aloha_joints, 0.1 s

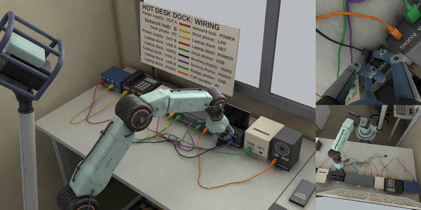R joints 18 26 71 13 57 -26, 624 -156 40, 25 4 -97, 97 6 25, 35, tips 0 28 103, 20 11 147, -22 13 143. Torso joints 41. Base. Camera -504 -883 1179, 59 56 -58, 65 -76 -7
[0.311, 0.453, 1.239, 0.223, 1.001, -0.462, 0.25, 0.000, 0.028, 0.103, 0.020, 0.011, 0.147, -0.022, 0.013, 0.143, 0.041, 0.000, 0.000, 0.000]

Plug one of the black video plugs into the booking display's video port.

[0.311, 0.460, 1.226, 0.223, 1.009, -0.467, 0.29, 0.000, 0.028, 0.103, 0.020, 0.011, 0.147, -0.026, 0.019, 0.149, 0.041, 0.000, 0.000, 0.000]
